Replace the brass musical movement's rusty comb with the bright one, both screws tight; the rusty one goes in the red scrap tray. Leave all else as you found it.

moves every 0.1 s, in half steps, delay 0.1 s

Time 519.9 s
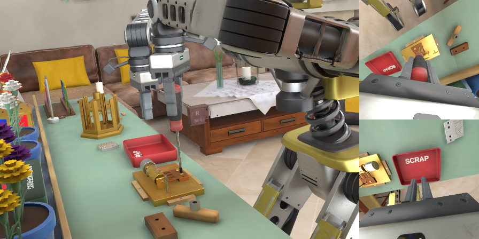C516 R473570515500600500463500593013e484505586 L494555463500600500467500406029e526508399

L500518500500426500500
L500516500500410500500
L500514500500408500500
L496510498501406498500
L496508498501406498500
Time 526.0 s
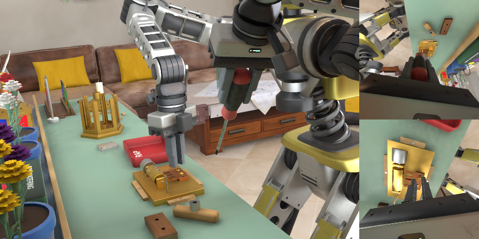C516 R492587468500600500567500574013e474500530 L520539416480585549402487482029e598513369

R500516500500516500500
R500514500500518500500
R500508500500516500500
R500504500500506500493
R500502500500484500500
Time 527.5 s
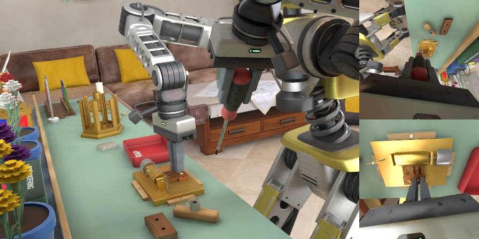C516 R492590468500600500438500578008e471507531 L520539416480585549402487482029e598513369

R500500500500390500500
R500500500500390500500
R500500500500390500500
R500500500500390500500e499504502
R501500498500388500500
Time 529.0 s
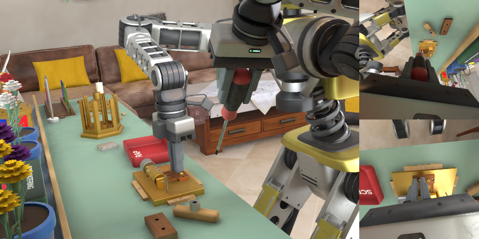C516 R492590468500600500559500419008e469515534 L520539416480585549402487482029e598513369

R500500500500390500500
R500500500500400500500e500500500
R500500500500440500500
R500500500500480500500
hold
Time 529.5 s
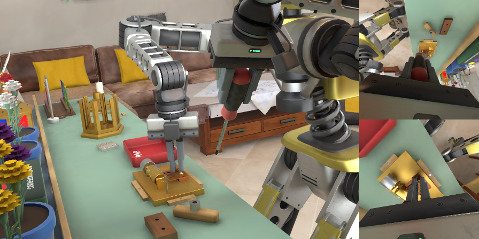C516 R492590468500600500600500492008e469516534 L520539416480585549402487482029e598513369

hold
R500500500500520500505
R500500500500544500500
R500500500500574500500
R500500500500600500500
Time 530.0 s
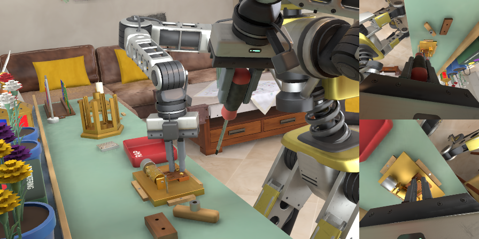C516 R492590468500600500598500480013e469516534 L520539416480585549402487482029e598513369

R500500500500614500500e502490496
R500500500500616500500
R500500500500616500500
R502500501500616500500
R500500500500616500500e503488499
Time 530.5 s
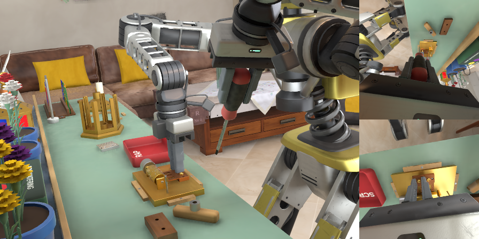C516 R492590468500600500544500410013e469514533 L520539416480585549402487482029e598513369

R500500500500616500500
R500500500500616500500
R500500500500616500500
R500500500500616500500
R500500500500616500500e503484499
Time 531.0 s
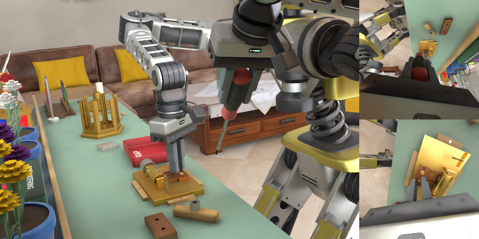C516 R492590468500600500433500426013e470512533 L520539416480585549402487482029e598513369

R500500500500616500500
R500500500500616500500
R500500500500616500500
R500500500500614500500
R500500500500614500500
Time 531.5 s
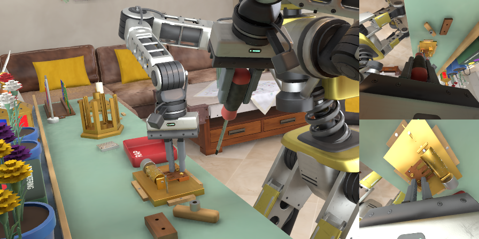C516 R492590468500600500403500525013e470509532 L520539416480585549402487482029e598513369

R500500500500616500500e505482494
R500500500500616500500
R500500500502616501500
R500500500500616500500
R500500500500616500500
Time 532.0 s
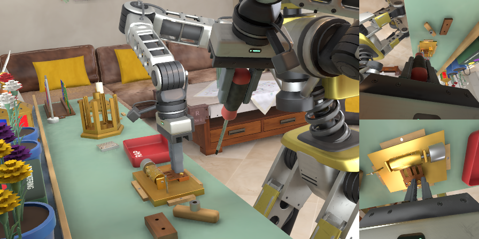C516 R492590468500600500476500597013e472506531 L520539416480585549402487482029e598513369

R501500503500616500500e509482491
R500498500500612500500
R500500500500588500500
R500500500500554500494
R500500500500510500500
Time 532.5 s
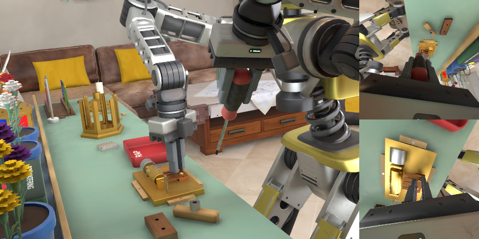C516 R492590468500600500565500576013e473502529 L520539416480585550402487482029e598513369

R500500500500468500500
R500500500500430500500
R500500500500402500500
R500500500500392500500
R500500500500390500500e496510503
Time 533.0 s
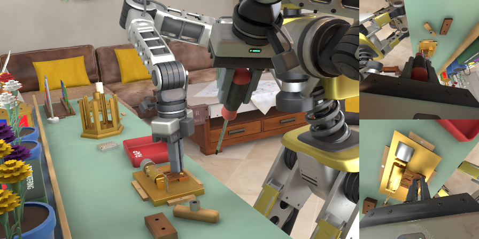C516 R492590468500600500538500593008e472504530 L520539416480585549402487482029e598513369

R500500500500390500500
R500500500500388500500
R500500500500388500500
R500500500500390500500
R500500500500390500500
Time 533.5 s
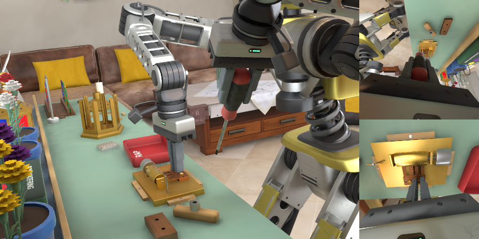C516 R492590468500600500439500579008e471507531 L520539416480585549402487482029e598513369

R500500500500390500500e497504505
R500500500500390500500
R500500500500390500500
R500500500500390500500
R500500500500390500500
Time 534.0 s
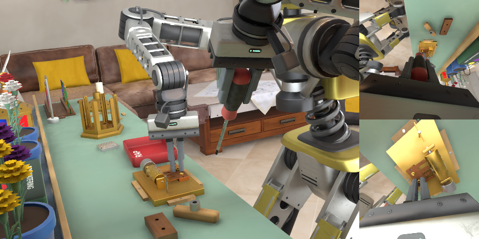C516 R492590468500600500401500489008e470510532 L520539416480585550402487482029e598513369

R500500500500388500500
R500500500500388500500e499504502
R500500500500390500500
R500500500500390500500
R500500500501390498500
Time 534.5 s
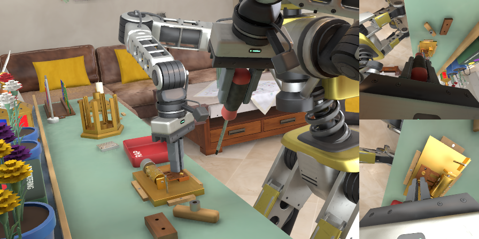C516 R492590468500600500459500409008e470512533 L520539416480585550402487482029e598513369

R500500500501390498500
R500500500500390500500e500502500
R500500500500390500500
R500500500500388500500
R500500500500388500500
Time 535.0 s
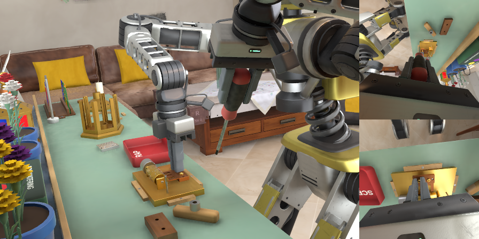C516 R492590468500600500549500413008e469515534 L520539416480585549402487482029e598513369

R500500500500390500500e499500502
R500500500500398500500
R500500500500436500500
R500500500500476500500
hold
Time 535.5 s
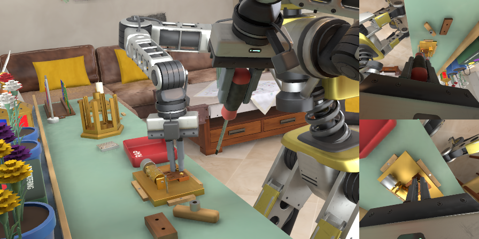C516 R492590468500600500600500494008e469516534 L520539416480585549402487482029e598513369

hold
R500500500500520500505
R500500500500544500500
R500500500500576500500
R500500500500602500500
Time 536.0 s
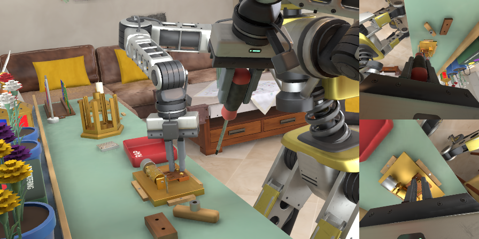C516 R492590468500600500598500480013e469516534 L520539416480585549402487482029e598513369

R500500500500612500500e503490495
R500500500500616500500
R500500500500616500500
R500500500500616500500
R500500500500616500500e503492495
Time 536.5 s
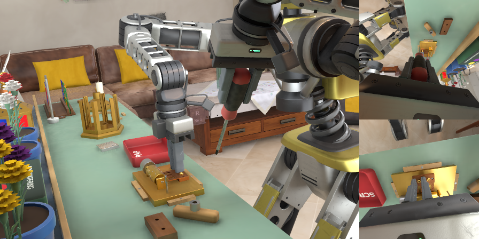C516 R492590468500600500534500406013e469514533 L520539416480585549402487482029e598513369

R500500500500616500500
R500500500500616500500
R500500500500616500500e503486499
R500500500500616500500
R500500500500616500500
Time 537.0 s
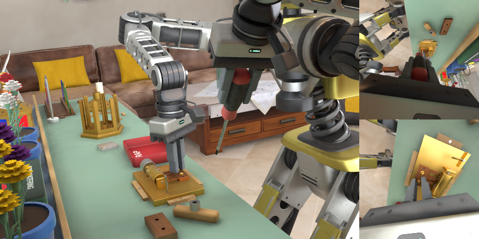C516 R492590468500600500441500419013e470512533 L520539416480585549402487482029e598513369

R500500500500616500500
R500500500500616500500
R500500500500616500500e504486496
R500500500500616500500
R500500500500614500500
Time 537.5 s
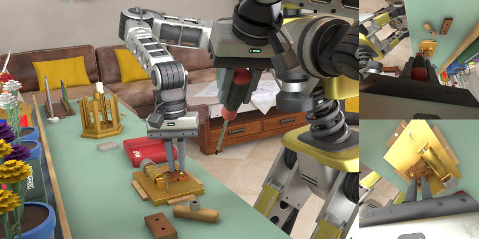C516 R492590468500600500403500525013e470509532 L520539416480585549402487482029e598513369

R502500501500614500500
R502500501500616500500
R500500500500616500500e507482490
R500500500502616501500
R500498500500616500500
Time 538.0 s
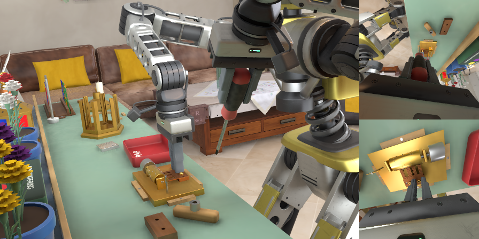C516 R492590468500600500476500597013e471506531 L520538416480585549402487482029e598513369

R500500500500616500500
R500500500500612500500
R500500500500588500500
R500500500500554500494
R500500500500510500500
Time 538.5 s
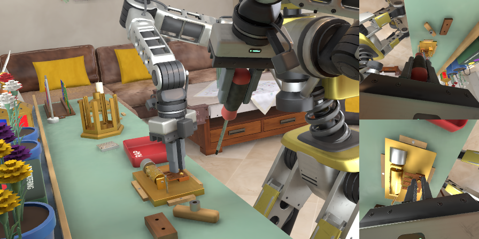C516 R492590468500600500569500572013e473502530 L520539416480585550402487482029e598513369

R500500500500468500500e500500500
R500500500500430500500
R500500500500402500500
R500500500500392500500
R500500500500390500500
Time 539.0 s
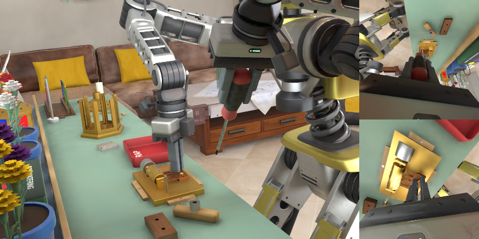C516 R492590468500600500547500588008e472503530 L520539416480585549402487482029e598513369

R500500500500390500500
R500500500500390500500e496510503
R500500500500388500500
R500500500500388500500
R500500500500390500500
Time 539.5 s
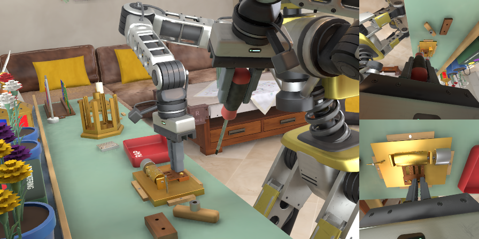C516 R492590468500600500439500580008e471507531 L520539416480585549402487482029e598513369

R500500500500390500500
R500500500500390500500e499506502
R500500500500390500500
R500500500500390500500
R500500500500388500500
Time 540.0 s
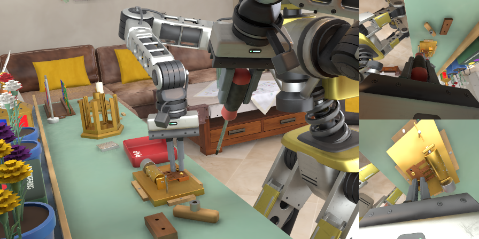C516 R492590468500600500400500499008e470510532 L520539416480585550402487482029e598513369

R500500500500388500500
R500500500500390500500e499504502
R500500500501390498500
R500500500500390500500
R500500500500390500500
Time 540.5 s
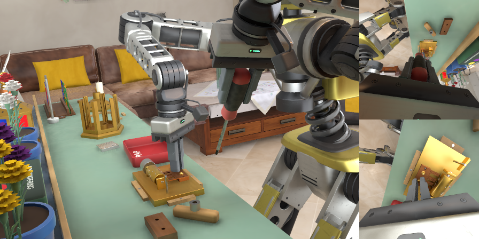C516 R492590468500600500459500409008e470513533 L520539416480585549402487482029e598513369

R500500500500390500500
R500500500500390500500e499500502
R500500500500388500500
R500500500502388501500
R500500500500390500500
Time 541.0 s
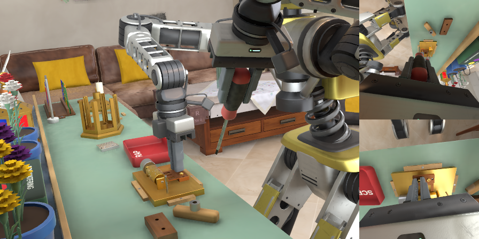C516 R492590468500600500549500413008e469514534 L520538416480585549402487482029e598513369

R500500500500390500500
R500500500500398500500
R500500500500436500500
R500500500500476500500
hold
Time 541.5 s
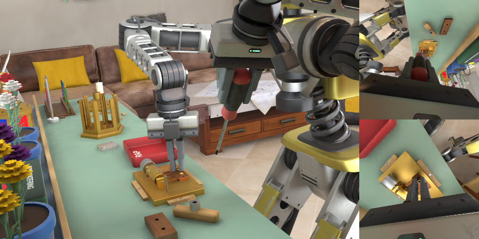C516 R492590468500600500600500494008e469517534 L520539416480585549402487482029e598513369

hold
R500500500500520500505e502492496
R500500500500544500500
R500500500500576500500
R500500500500602500500
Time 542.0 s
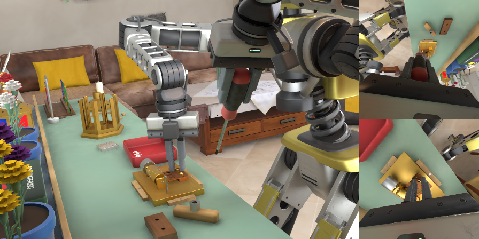C516 R492590468500600500598500480013e469516534 L520539416480585549402487482029e598513369

R500500500500612500500e503492495
R500500500500614500500
R500500500500616500500
R500500500500616500500
R500500500500616500500e503486499
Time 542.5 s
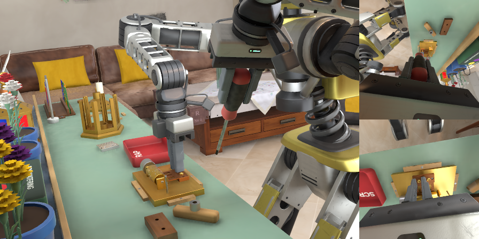C516 R492590468500600500534500406013e469514534 L520539416480585550402487482029e598513369

R500500500500616500500
R500500500500616500500
R500500500500616500500
R500500500500616500500
R500500500500616500500
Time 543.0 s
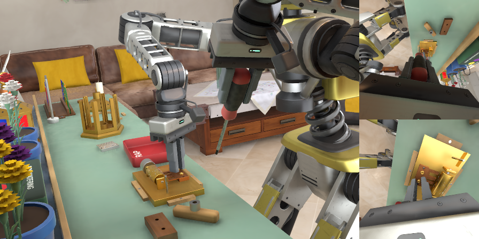C516 R492590468500600500433500426013e470512533 L520539416480585549402487482029e598513369

R500500500500616500500e504484497
R500500500500616500500
R500500500500616500500
R500500500500616500500
R500500500500616500500
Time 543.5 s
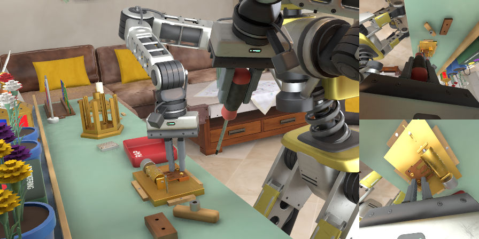C516 R492590468500600500403500525013e470509532 L520539416480585549402487482029e598513369

R500500500500616500500e505482494
R502500501502616501500
R502500501502616501500
R500500500500616500500
R500500500500616500500
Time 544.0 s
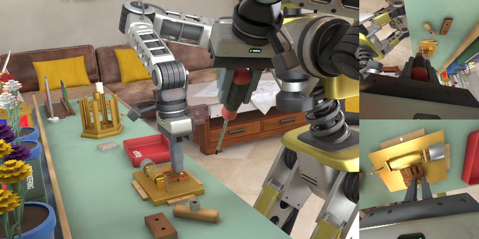C516 R492590468500600500477500597013e472506531 L520539416480585549402487482029e598513369

R500500500500616500500
R498498499500610500500e508480493
R500500500500586500500
R500500500500554500494
R500500500500510500500
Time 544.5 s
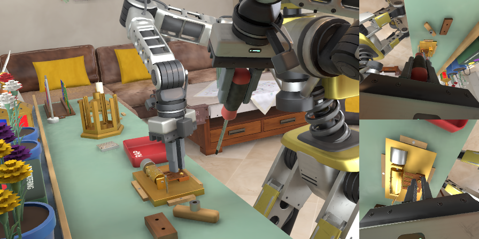C516 R492590468500600500569500572013e473502529 L520539416480585549402487482029e598513369

R500500500500468500500
R500500500500430500500
R500500500500404500500
R500500500500392500500
R500500500500390500500
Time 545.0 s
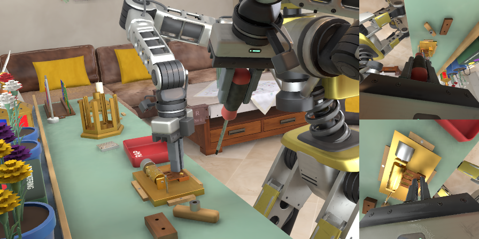C516 R492590468500600500538500593008e472504530 L520539416480585549402487482029e598513369

R500500500500390500500
R500500500500388500500e497508505
R500500500500388500500
R500500500500390500500
R500500500498390499500
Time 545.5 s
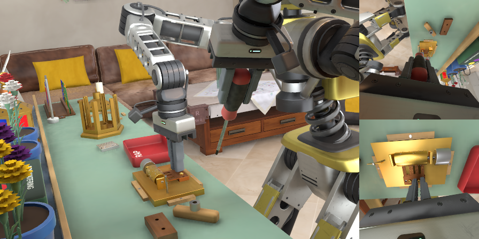C516 R492590468500600501439499579008e471507531 L520539416480585550402487482029e598513369

R500500500498390499500
R500500500500390500500e498508499
R500500500500390500500
R500500500500390500500
R500500500500388500500
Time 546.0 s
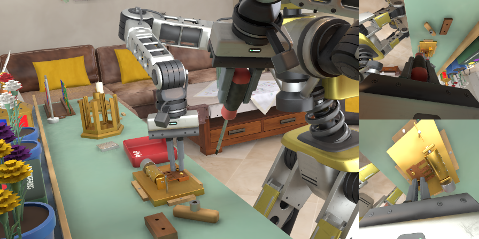C516 R492590468500600500401500489008e470510533 L520538416480585549402487482029e598513369

R500500500500388500500e500504500
R500500500500390500500
R500500500500390500500
R500500500500390500500
R500500500500390500500
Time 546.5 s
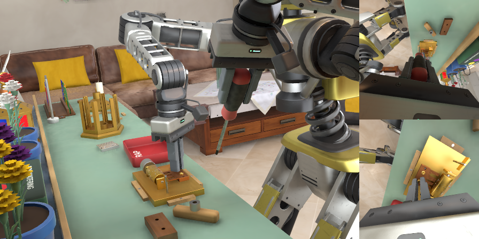C516 R492590468500600500459500409008e469513533 L520539416480585550402487482029e598513369

R500500500500390500500e499502502
R500500500500390500500
R503500499500388500500
R500500500500388500500
R500500500502390501500
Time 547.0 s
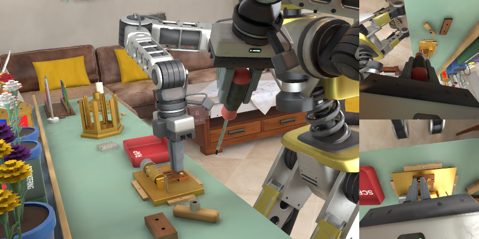C516 R492590468500600500558500418008e469515534 L520539416480585549402487482029e598513369

R500500500502390501500e500504496
R500500500500398500500
R500498500500436500500
R500496500500476500500
R500496500
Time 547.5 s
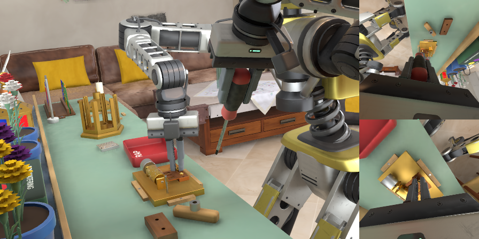C516 R492589468500600500600500493008e469516534 L520539416480585549402487482029e598513369

hold
hold
R500496500
R500490500500502500500
R497478505500510500500
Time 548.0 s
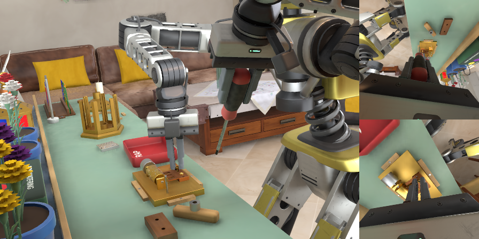C516 R492588468500600500600500495008e469516534 L520539416480585550402487482029e598513369

R490468511500524500500
R478464525500552500500e502472537
R466468541500576500500e502474553
R451478556500592500500e502482571
R443490568501600498500e505490579
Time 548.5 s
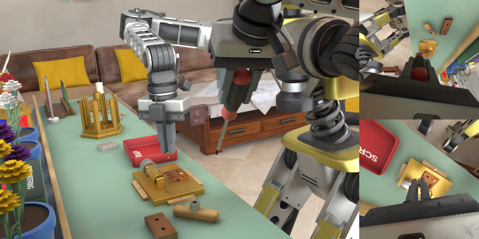C516 R488581474500600500592500460008e469511542 L520539416480584550402487482029e598513369

R438498574501606498500
R435500575500608500500
R437500576502606501500
R438500574502604501500e520500571
R437500571500604500500e523500565
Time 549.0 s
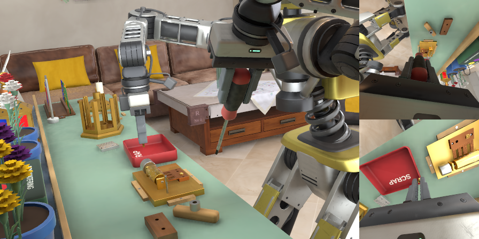C516 R470580495500600500508500400008e472510564 L520539416480585550402487482029e598513369

R439500572500604500500e524504559
R438500574502606501500e524506555
R435500575502608501500e524508550
R435500575502606501500e521508542
R438500574500604500500e521508538
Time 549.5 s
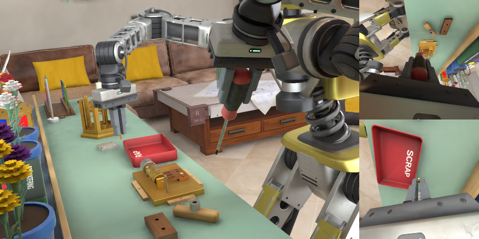C516 R452580515500600500420500440008e478512580 L520539416480585550402487482029e598513369

R443506568500602500500e517508529
R450514560502602501500e511510519
R461530545502602501500e505512512
R474542529501594503500e502510505
R486536515502570501500
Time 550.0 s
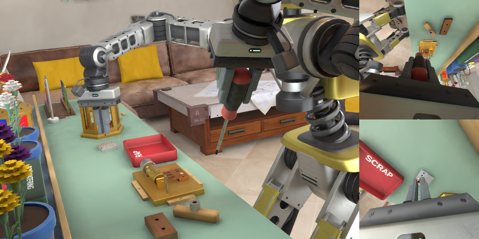C516 R439584531501600500405501531008e482514587 L520538416480585549402487482029e598513369

R495524506500544500500
R499512502500522500500
hold
R500500500
hold
hold
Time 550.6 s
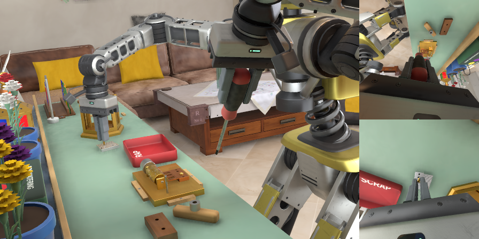C516 R438589533500600500418500557008e482516587 L520539416480585549402487482029e598513369

R500504500
R503508499
R503510499
R500510500
R500510500
R500508500
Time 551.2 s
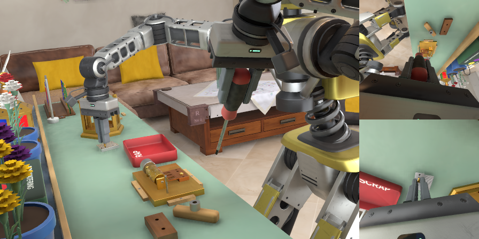C516 R438591533500600500418500557008e481516587 L520539416480585549402487482029e598513369

R500508500
R500508500
hold
hold
hold
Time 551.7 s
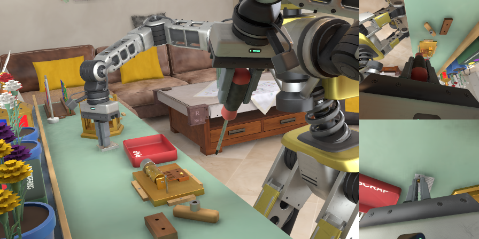C516 R438593533500600500418500557008e481517586 L520539416480585549402487482029e598513369

R500500500499500502505
hold
hold
hold
R500498500
R501492498500502500500
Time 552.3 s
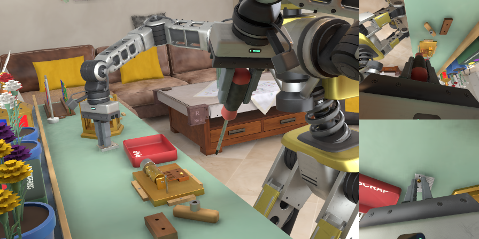C516 R438593533500600500418500557013e481517587 L520539416480585549402487482029e598513369

R505478494500510500500
R512456486500522500500
R524444470500534500500
R541448449500546500500
R558464431501552498500e488472471
